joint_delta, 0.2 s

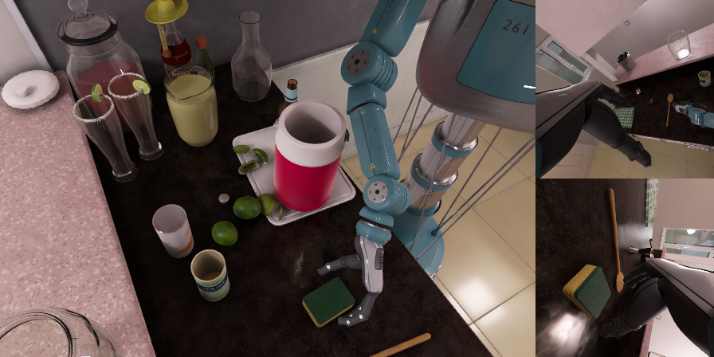R joints 44 13 -52 53 -2 -37 -9, 643 -193 80, 48 -54 -69, 70 71 -7, 86, tips 15 -4 124, 21 98 125, 4 97 126. L joints 137 2 -76 62 -89 107 -119, 409 -11 703, 0 0 -100, -100 0 0, 96, tips 15 12 123, 21 -106 124, 4 -106 125. Torso joints 536. Camera 924 -229 808, -54 -22 -81, -40 91 2

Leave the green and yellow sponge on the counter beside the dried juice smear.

R500499500499499501501500t500500500i500500500m500500500
